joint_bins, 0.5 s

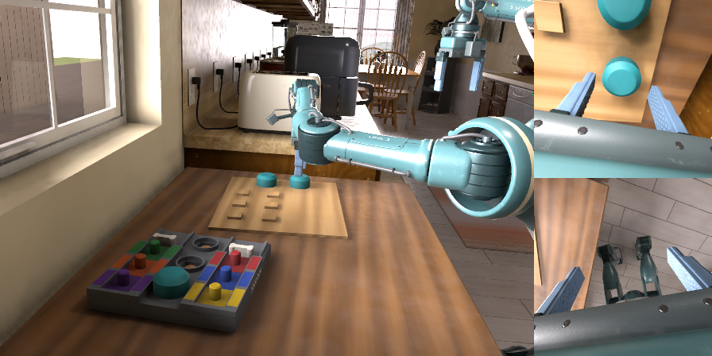R joints 146 12 -116 75 -36 98 -127, 414 -47 298, 0 0 -100, 0 -100 0, 110. L joints 90 41 -76 67 84 -103 80, 570 311 60, 0 0 -100, 82 -57 0, 70. Torso joints 244. Base. Camera -530 900 416, 87 -39 -30, -39 -92 4

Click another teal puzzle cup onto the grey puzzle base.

128 128 128 128 128 128 128 255 120 131 128 133 126 135 130 161 128 128 128 128
